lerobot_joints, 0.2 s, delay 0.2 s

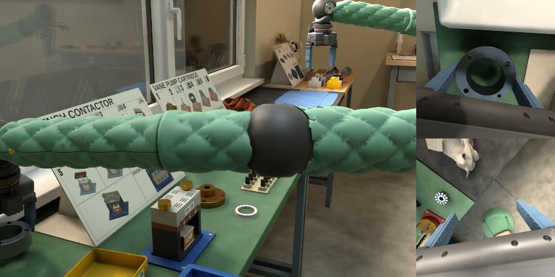R joints 117 48 -98 100 -70 98 -108, 758 -245 280, 0 0 -100, -32 -95 0, 110. L joints 107 62 -122 40 111 -76 -18, 829 956 47, 16 2 -99, 13 -99 0, 96. Torso joints 463. Camera 52 1209 474, 63 -71 -30, -75 -66 -1
{"right_j1.pos": 117.3, "right_j2.pos": 48.1, "right_j3.pos": -98.0, "right_j4.pos": 100.4, "right_j5.pos": -69.9, "right_j6.pos": 98.3, "right_j7.pos": -108.5, "right_grip.pos": 100, "left_j1.pos": 106.8, "left_j2.pos": 62.0, "left_j3.pos": -121.9, "left_j4.pos": 40.1, "left_j5.pos": 110.9, "left_j6.pos": -75.5, "left_j7.pos": -17.8, "left_grip.pos": 87, "t1.pos": 462.7}

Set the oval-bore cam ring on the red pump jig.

{"right_j1.pos": 117.2, "right_j2.pos": 48.1, "right_j3.pos": -98.1, "right_j4.pos": 100.4, "right_j5.pos": -70.0, "right_j6.pos": 98.2, "right_j7.pos": -108.5, "right_grip.pos": 100, "left_j1.pos": 118.9, "left_j2.pos": 72.7, "left_j3.pos": -119.2, "left_j4.pos": 57.5, "left_j5.pos": 100.0, "left_j6.pos": -83.0, "left_j7.pos": -12.6, "left_grip.pos": 78, "t1.pos": 464.2}
